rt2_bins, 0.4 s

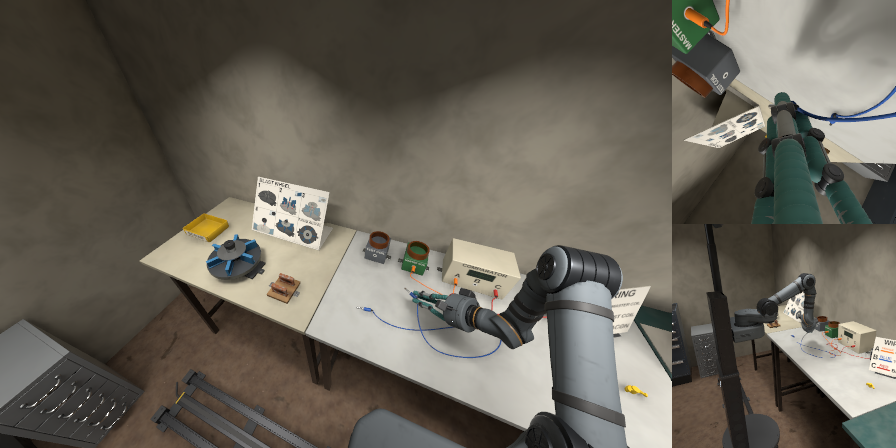R 565 90 100, 44 69 -57, -32 -48 -82, 17. Base. Camera 19 200 842, 71 29 -64, 37 -93 0

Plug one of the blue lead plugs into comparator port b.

0 154 74 131 129 128 73 255 128 128 128
